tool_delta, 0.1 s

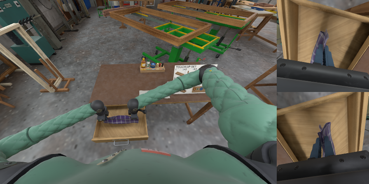R -32 762 322, 0 100 0, 5 0 -100, 10. L -277 762 309, 0 100 0, -5 0 100, 4. Base. Head -3 52. Camera 1641, 0 79 62, 100 0 0

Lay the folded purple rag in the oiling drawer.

R500517542500500500496 L501482542500500500498 B500500500
